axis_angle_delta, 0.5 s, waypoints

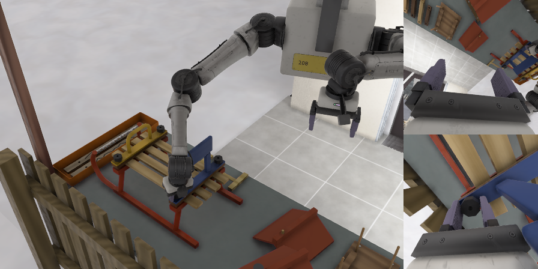R 579 -411 204, -19 -19 -96, -70 71 0, 37. L 599 63 625, 0 0 -100, 0 -100 0, 94. Base. Camera 1547 21 1298, -75 -26 -62, -31 95 -2

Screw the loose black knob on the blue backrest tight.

right position: 0.1 0.0 0.0; rotation: 0.02 0.00 -1.00 2.2; gripper: 2.3
left position: 0.0 0.0 0.0
base: 0.0 0.0 0.0
